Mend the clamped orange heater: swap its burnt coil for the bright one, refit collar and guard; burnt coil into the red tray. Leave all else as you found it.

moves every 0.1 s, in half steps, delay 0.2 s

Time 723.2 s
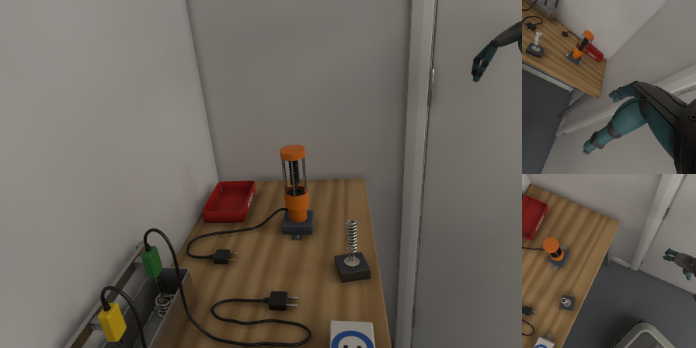C525 R616553447500600500414500551081t513490603i518589604m503590605e634505358

hold
R499500502 B504498501
B513494504
B526488508
B539482511
B549477514
B555475516
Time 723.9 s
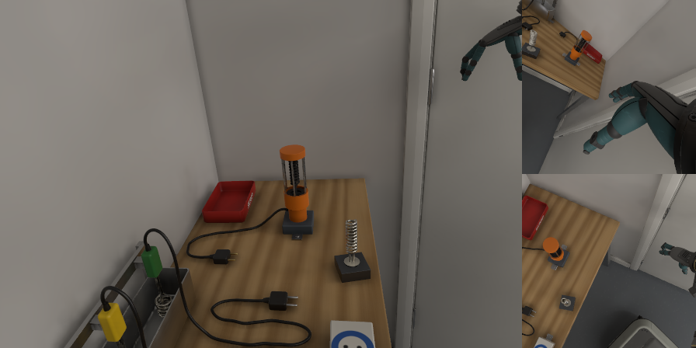C525 R608553454500600500413500549081t513490603i518589604m503590605e627505367

B557474516
B555475516
B550477515
B541481512
B530486508
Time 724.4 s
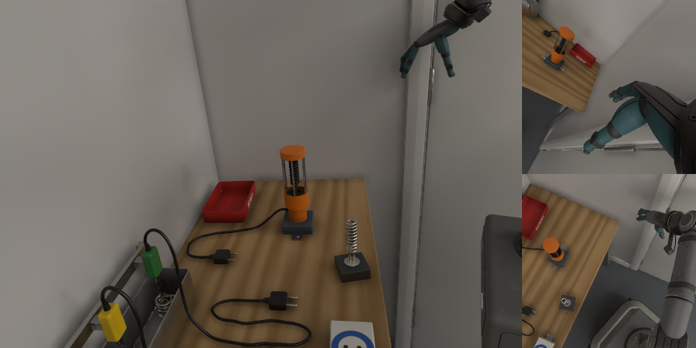C525 R583553478500600500410500544081t513490603i518589604m503590605e608505391

B516492505
hold
hold
hold
hold
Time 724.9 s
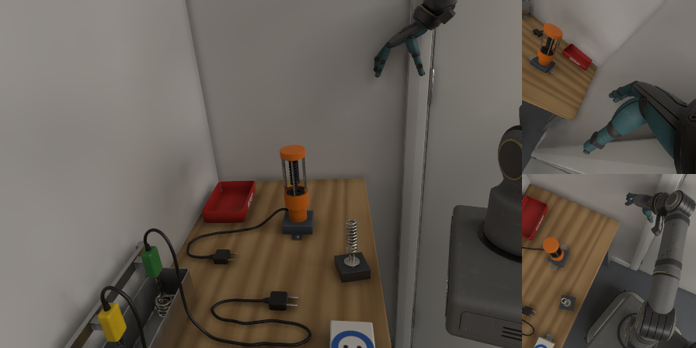C525 R576553484500600500410500543081t513490603i518589604m503590605e602505398

R498500501
hold
hold
R485496494t500505501i500495501m500495500
R467492483
R439486465500502500500i500495501m500495500
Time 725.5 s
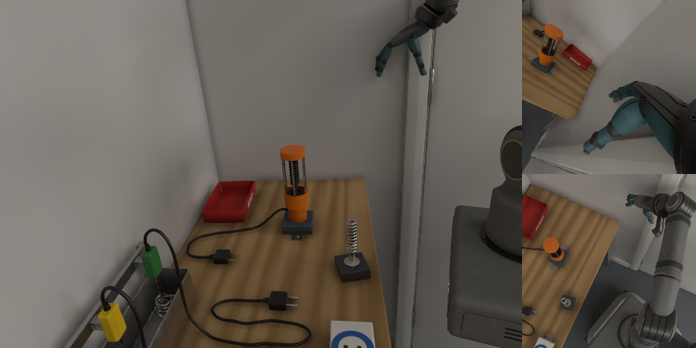C525 R576553484500600500410500543081t513491604i518588605m503588605e602505398

R412480450t500505501m500499500
R389474435500504500500t500516502i500491502m500496501
R372470427t500503501i500499500m500499500
R365468423500504500500t500511501i500493501m500495500
R364466421t500493499i500503499m500499500
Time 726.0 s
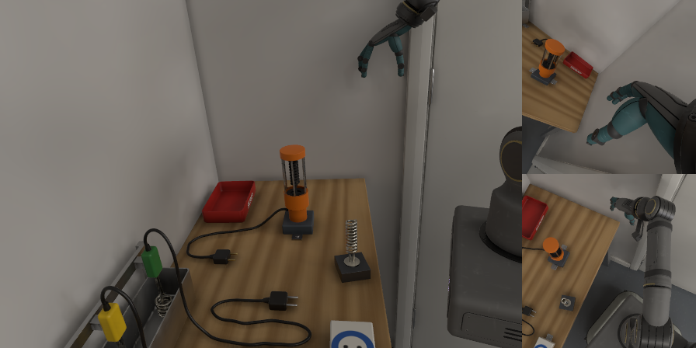C525 R558548474500600500410500544065t513503606i518579607m503583606e602505389

R364466421500504500500t500502500i500499500m500498500
R364466421t500492499i500504499m500501500
R364468421499504502500t500495499
R364468421
R373470425499504502500t500498499
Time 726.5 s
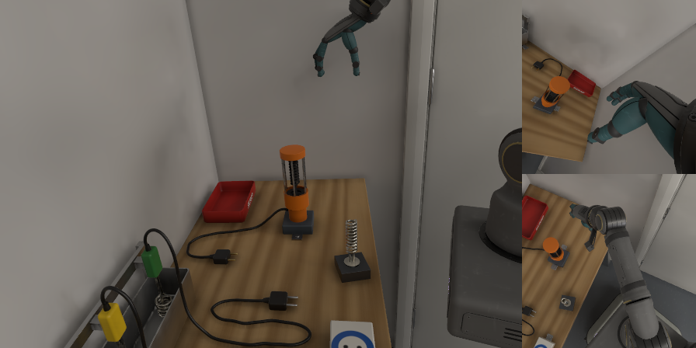C525 R530541457501600500412501547070t513499605i518581606m503581606e601505386

R385472433
R410478447
R435484464499502502500
R462490480
hold
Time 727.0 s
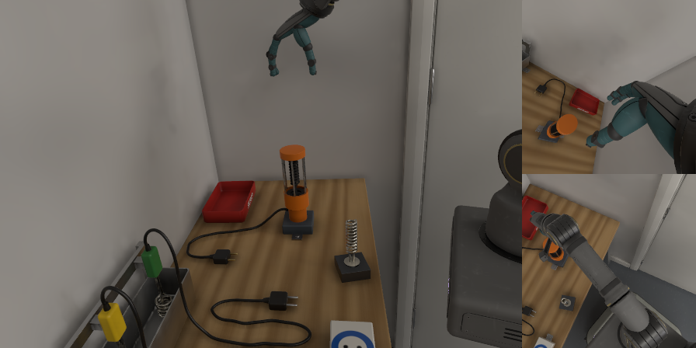C525 R507536444501600500412500548072t512497605i518581606m503581606e596505392

hold
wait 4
R501500504
hold
hold
hold
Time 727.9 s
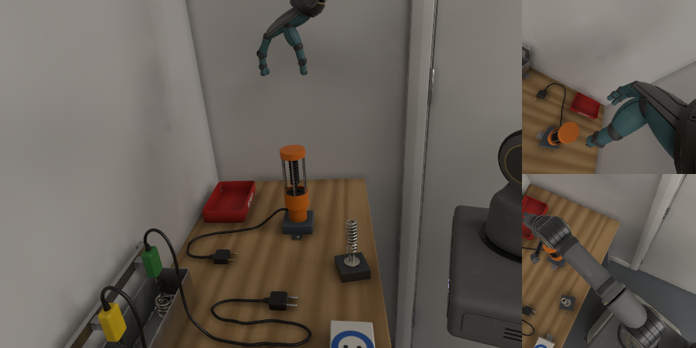C525 R505536443500600500413500549072t512497604i518581606m503581606e595505393

hold
R499504502
R499512502e500512500
R499526502e500528500
R499544502e500544500
R498558499e501552498
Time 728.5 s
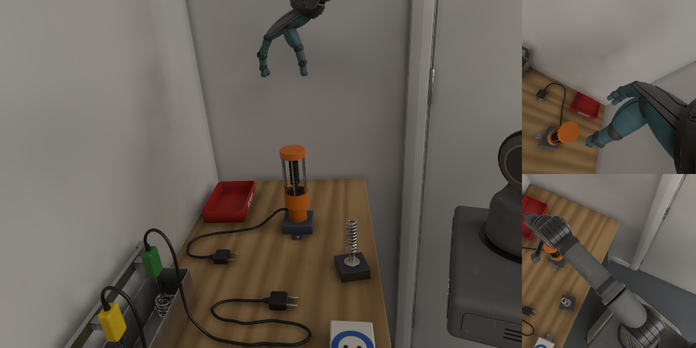C525 R505537443500600500413500549072t512497604i518581606m503581606e595507393

R498564499e501554498
R500560500e501554498
R499558502e501554498
R499556502e500554500
R499554502e500554500
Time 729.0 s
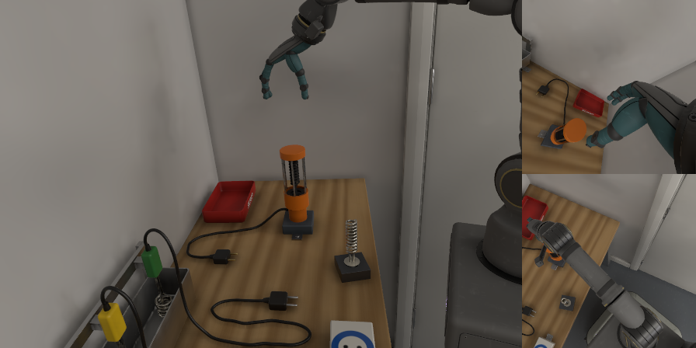C525 R505550443500600500413500549072t512497604i518581606m503581606e595518393

R499552502e500554500
R499552502e500554500
R499552502e500554500
R499552502e500554500
R500552500e500554500
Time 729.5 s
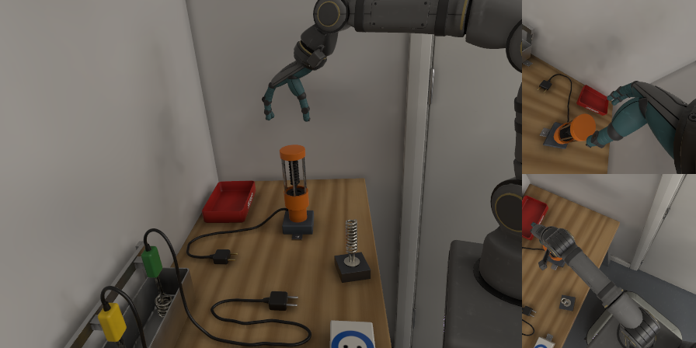C525 R505561443500600500413500549072t512497604i518581606m503581606e595529393

R500546500e499554502
R500534500e499548504
hold
hold
hold
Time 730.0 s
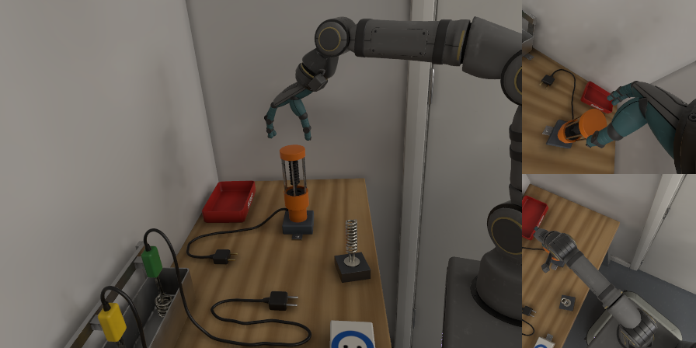C525 R505570443500600500413500549072t512497604i518581606m503581606e595539393

hold
R499502502
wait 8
R500516500t500505500i500496500m500496500
R500532500
R500546500t500505500m500495500
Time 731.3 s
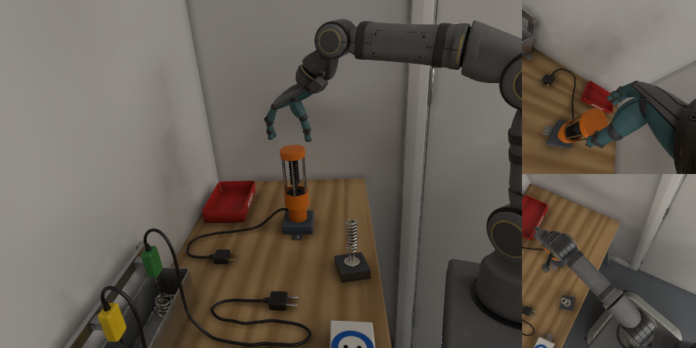C525 R505570443500600500413500549070t513498605i518580606m503581606e595540393

R499552502t500504500i500497500m500495500
R499546502t500504500i500497500m500495500
R501536502t500504500i500496500m500495500
R499520502t500504500i500496500m500495500
Rt500504500m500495500
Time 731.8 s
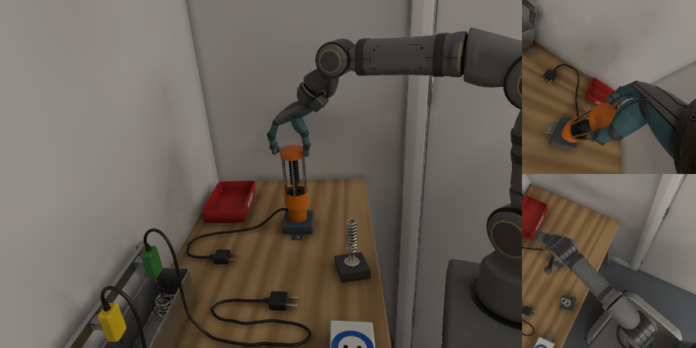C525 R505580443500600500413500549056t513505605i518575606m504573606e596539392

Rt500504500i500496500m500500499
Rt500499500m500501500
Ri500496500
Ri500496500
Ri500496500
Rt500509500i500496500m500497500
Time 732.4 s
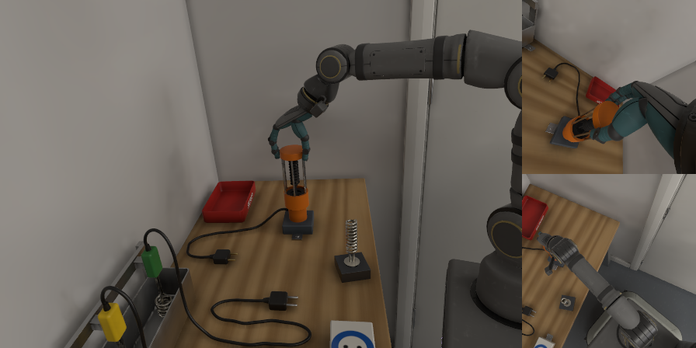C525 R505581443500600500413500549052t513506605i518568606m504572606e596539392

Rt502527496i500485497m500491498
Rt503541488i499474493m500485497
Rt504544484i499472491m500484496
Rt504545482i499470490m500481495
R501496502i499469490m501480495
R500486500
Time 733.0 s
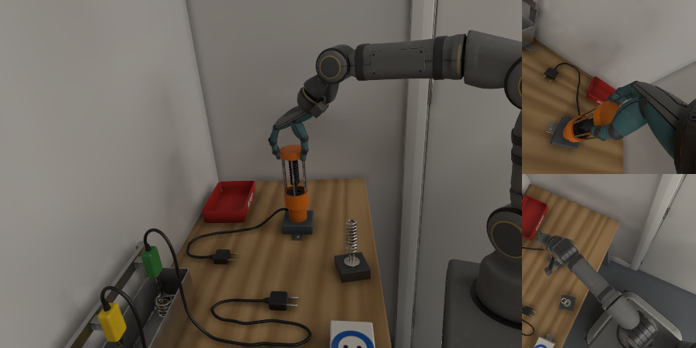C525 R505581443500600500413500549044t513511605i518566605m503570605e596539392

R500478500
R499472502
R499466502
R499456502
R500438500
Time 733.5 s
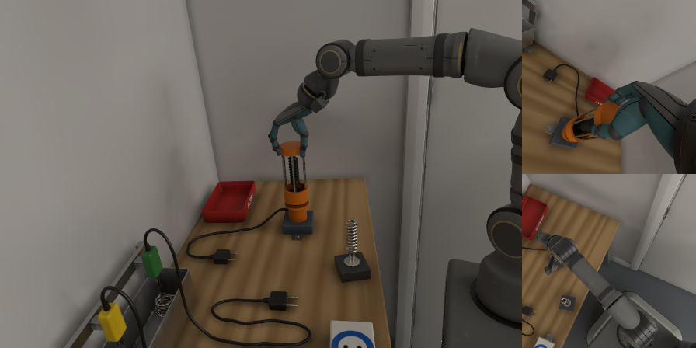C525 R505578443500600500413500549042t514512605i519564605m503570605e596539392

R500414500
R499392502
R499378502
R500390523
R498416555
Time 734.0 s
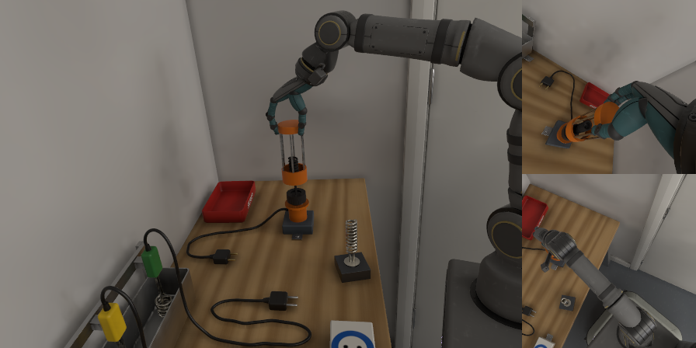C525 R505561443500600500413500549042t514512605i519564605m503570605e593540397

R496456594500502500500
R494492618500506500500
R493524628500512500500
R492548630500520500500
R492572626502526501500
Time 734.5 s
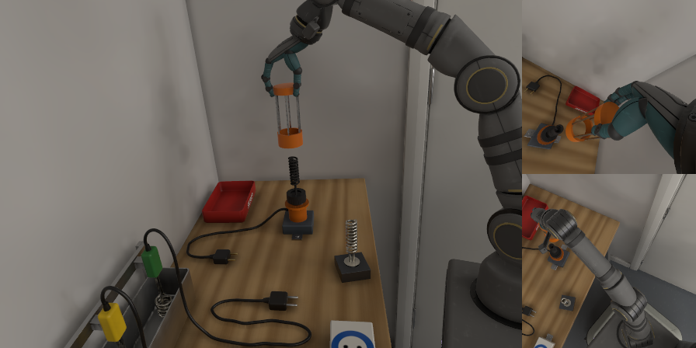C525 R504549458500600500413500550042t514512605i519564605m503570605e581547413

R492592616502528501500
R495614590502522501500t503544482i498472490
R496632561500516500500e538488506
R500642531e543480495
R501642513
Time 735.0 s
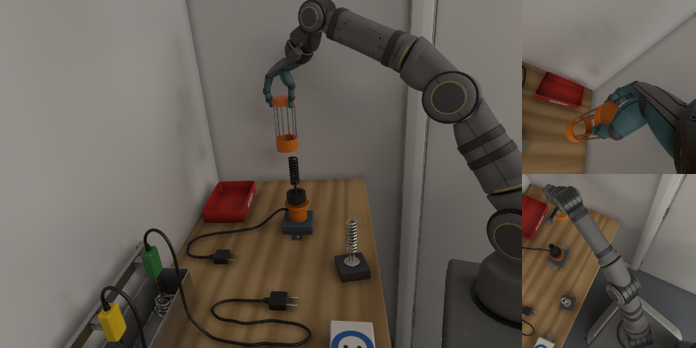C525 R503567481500600500423500564042t513512605i517564605m503569605e580551421

R501624502
R501598498
R501570498
R500546500
R500528500
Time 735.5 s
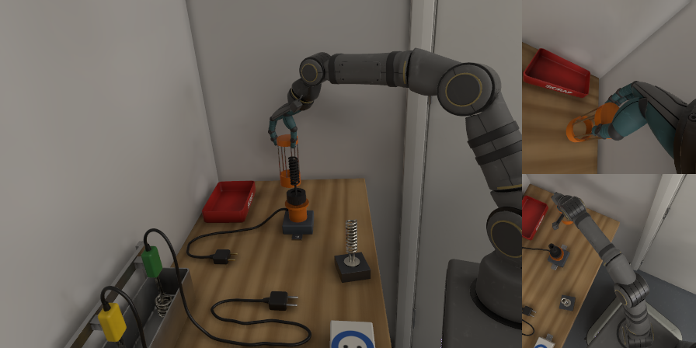C525 R503593484500600500424501566042t513512605i516564605m502569605e585549419

Rt502544482
hold
hold
Rt503535489i501478494m502485497
Rt501512498i500492499m501495499
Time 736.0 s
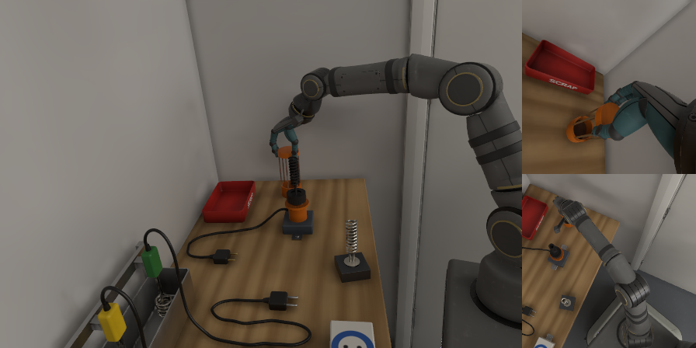C525 R503598484500600500424500566043t511512604i516564605m502570605e585549419

Rt501500500i499501500m499500500
Rt501499500i499502500m499501500
Rt501500500i499502500m500502500
R499498502t501499500i499502500m500502500
R499484502t501496500i500505500m500505500
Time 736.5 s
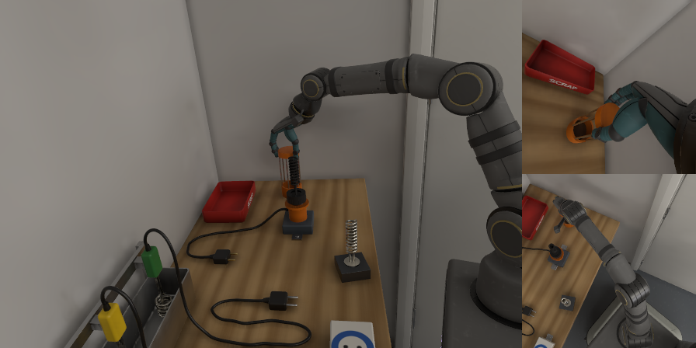C525 R503598484500600500424500566048t511508604i517566605m502571605e585549419

R502466499499500502500t501490500i501511500m501510500
R511446482491502510500t501492500
R520442462478502519500t501496500i501505500m501504500
R536462435462504533500t501500500m500499500
R548492413449504544500m500497500
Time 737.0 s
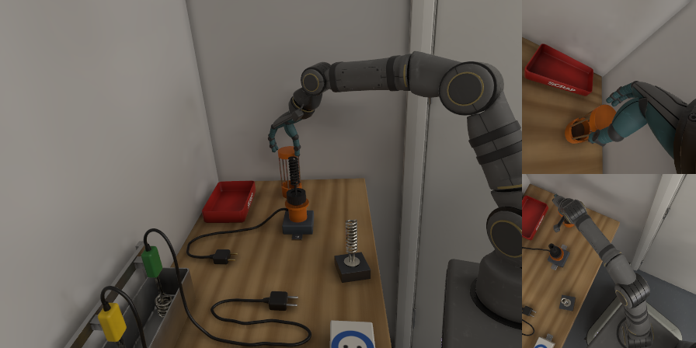C525 R504592482497600497425500566067t512500604i517577605m503581606e587547418

R556516397441504551500t500501500m500497500
R555530394438506554500
R542546404441506553500
R525560420445506552500
R507574442453504545500
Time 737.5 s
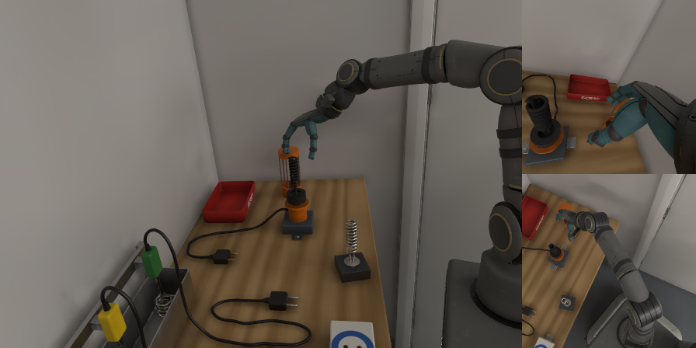C525 R512591462466586463427500568064t513501604i517577605m503578606e598540402

R492580461461502539500
R486572476470502529500
R486558484478500521500
R490534489486500513500
R495516495
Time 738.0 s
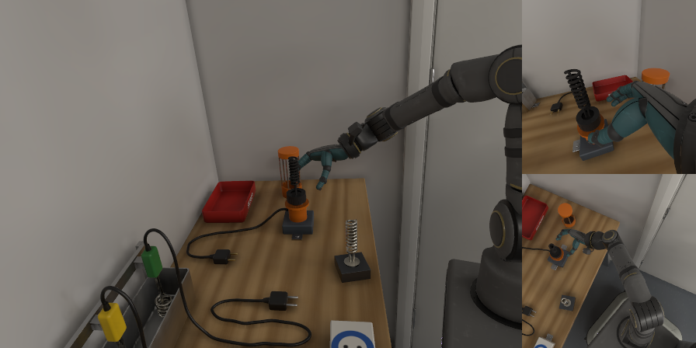C525 R512605451443558442428500570064t513501604i517577605m503578606e600542408

hold
hold
hold
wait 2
R515496491500502500500t500505500i500495500m500495500
R526494480500504500500
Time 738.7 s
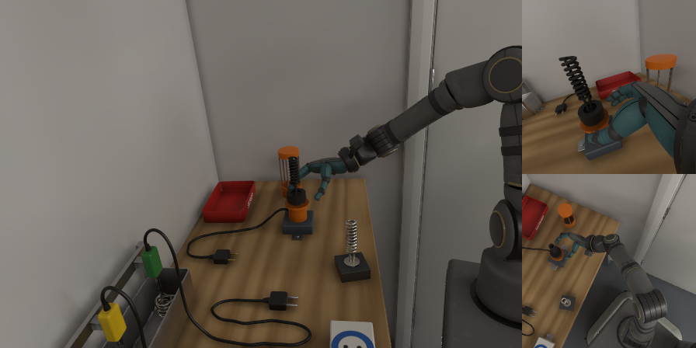C525 R511608449441553439428500569064t513501604i517577605m503578606e600543411

R512492470t500505500i500495500m500495500
R482496466t500501500i500499500m500499500
R460498465t500510500i500494500m500497499
R452500456t500507500i501494500
R455500445t500506500
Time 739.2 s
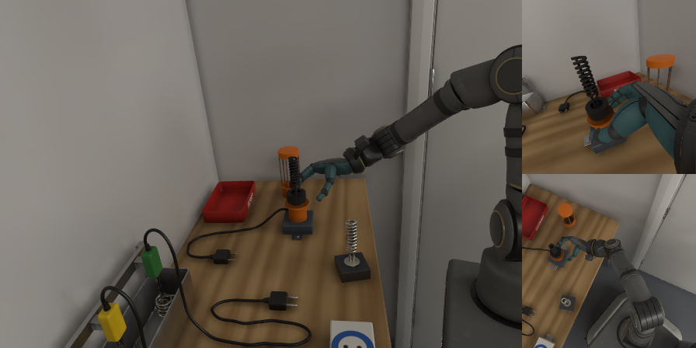C525 R511607445439553441430499571055t513507605i516576605m503573605e599541404

R459500446t500503500i501491500
R448500484t500504500i500491500e501508535
R440500530t500496500i500499500m500495500
R465500555
R503500552
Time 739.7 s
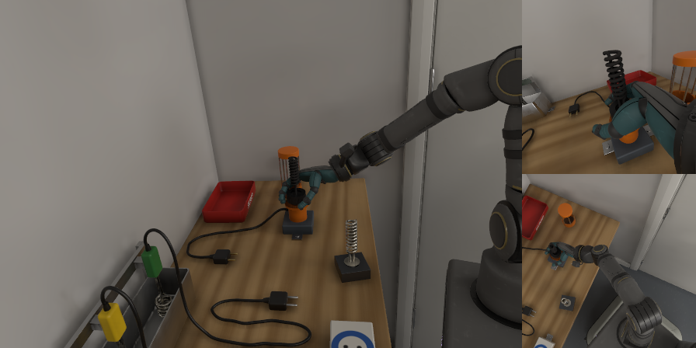C525 R501607439440553440429500571043t513514605i518568605m503571605e598542407

R533500546t499498500
R544500551t497503500
R545500557t495506500
R542500552t495510500
R554500516t495513500
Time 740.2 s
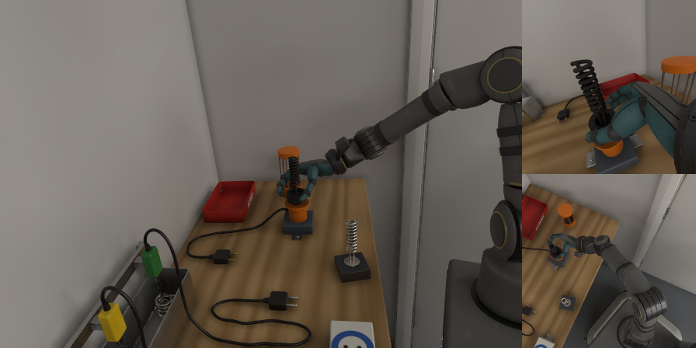C525 R505607448440553440429500571058t516499604i518570605m503570605e600543413

R560500470t497512500
R535500447t500504500
R495500449t501498500
R466502458t502497500
R454500455t501497500
